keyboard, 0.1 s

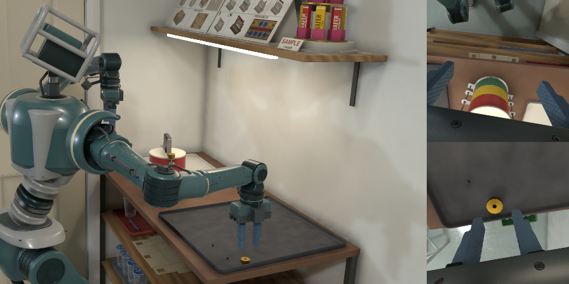R 135 655 1390, 1 100 -2, 87 1 50, 37. L -339 429 1823, -1 100 0, -34 0 94, 110. Base. Camera 725, 1 26 97, 100 -5 0

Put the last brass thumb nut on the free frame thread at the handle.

R> a1 f14 w1
